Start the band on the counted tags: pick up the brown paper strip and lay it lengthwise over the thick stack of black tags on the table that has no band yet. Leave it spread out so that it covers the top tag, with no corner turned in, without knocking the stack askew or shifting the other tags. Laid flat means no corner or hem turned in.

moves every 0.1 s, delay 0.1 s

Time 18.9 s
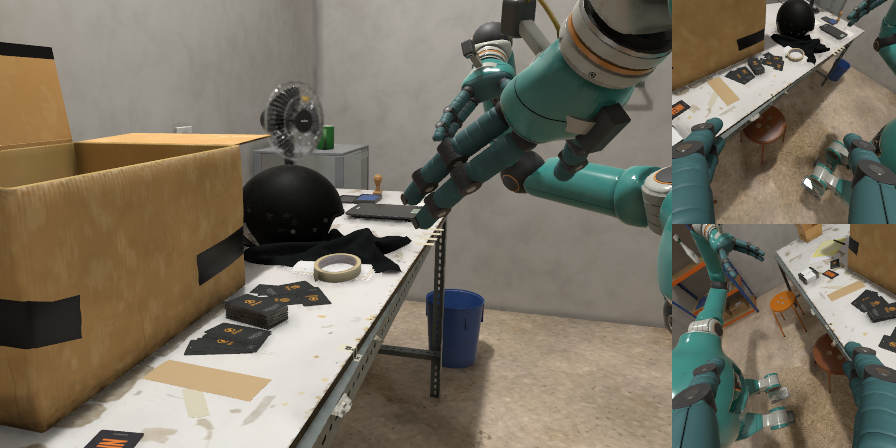C513 R557511471477560423420533550126t500425646i512574647m488574647e597541544 L533519363481566573592485537126t500575645i512426647m488426647e572542289

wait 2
L498502500
L495505499499500501500
L491509498498500501500e497505501
L487513498497500502500e494508502
L484516499496499502500e494508502
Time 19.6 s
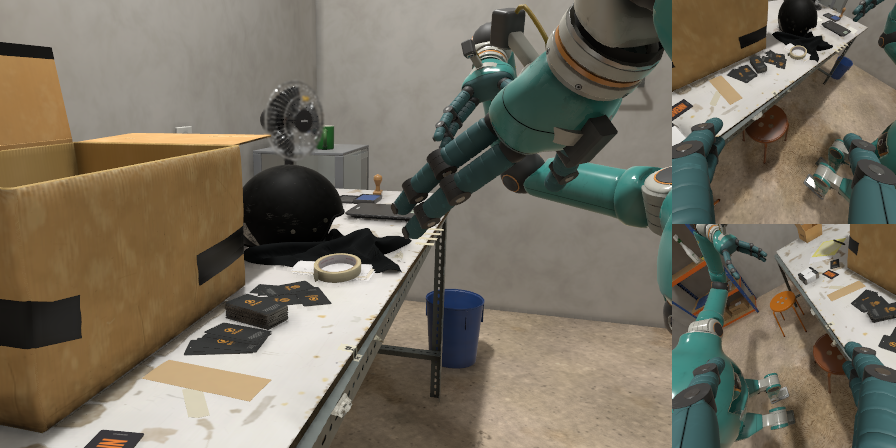C513 R557511471477560423420533550126t500425646i512574647m488574647e597541544 L530522363481567572592487537126t500575645i512426647m488426647e572543289

Re500501500 L482519499496500503500e493509503
L480522499495500503500e491511505
L478525500494501503500e489513506
L477528502493502504500e488514507
L476530504492503504500e486513509
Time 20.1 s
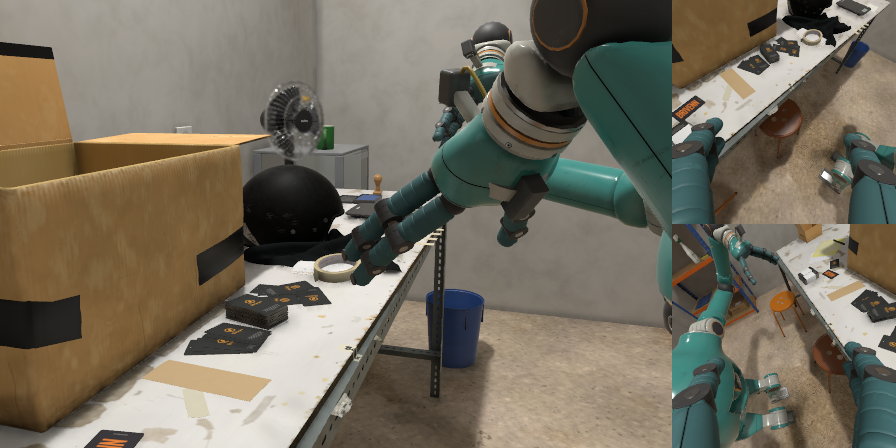C513 R557511471477560423420533550126t500425646i512574647m488574647e597541544 L519534363478572566593495537126t500575645i512426647m488426647e567548291

L476531506491503504500e485512510
L476533509490504505500e486512510
L477534512489506505500e483513513
L478532514488507506500e481511515
L480531516488508506500e481511516
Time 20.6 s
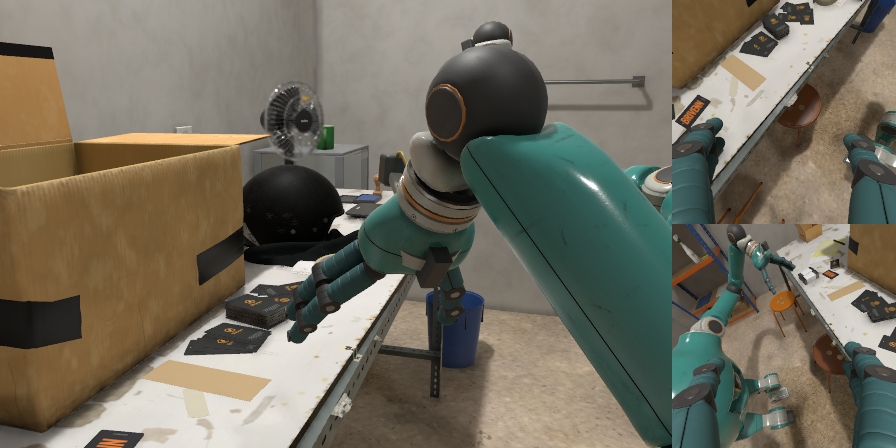C513 R557511471477560423420532550126t500425646i512574647m488574647e597541544 L507551368476581554596510528126t500575645i512426647m488426647e559555297

L481530519487509506500e480509518
L482528521486510507500e480507519
L484526521486510507500e481505519
L486523521487511507500e482504519
L488519521487511507500e483502518
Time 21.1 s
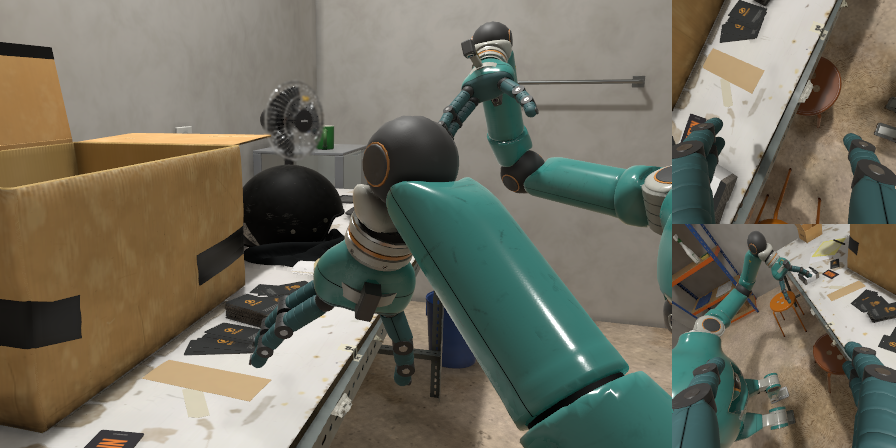C513 R557511471477560423420533550126t500425646i512574647m488574647e597541544 L497567378474589537596526506126t500575645i512426647m488426647e549559307

L490516521487511508500
L491513520488510507500
L492511518489509507500
L493508516490508507500
L495506514491508506500e491496512
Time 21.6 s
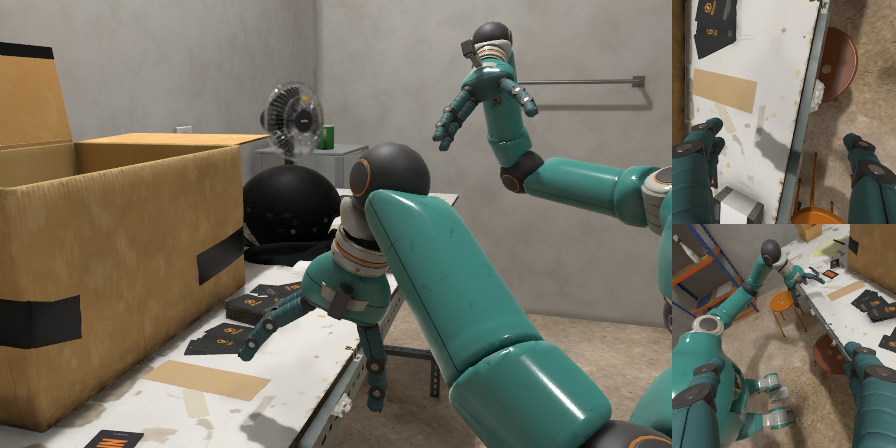C513 R557511471477560423420533550126t500425646i512574647m488574647e597541544 L492574388467592522591537481126t500575645i512426647m488426647e540559317

L496505511493507505500e493494509
L497503508494505504500e495496507
L498502506496503503500e496498506
L498501504e498498503
L499501501499501500500e499500501
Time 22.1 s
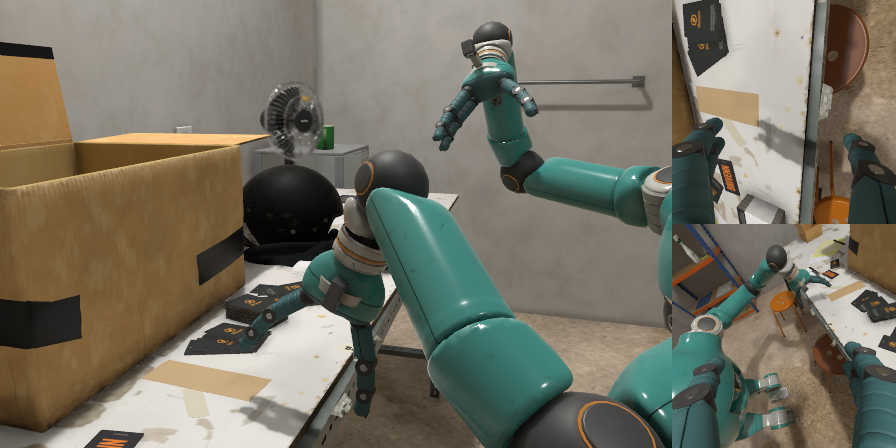C513 R557511471477560423420533550126t500425646i512574647m488574647e597541544 L490576393462591515585541468126t500575645i512426647m488426647e536557322

hold
hold
hold
L496507502500502499500e501497498
L492513503500503498500e501494497
L489517504499504498500
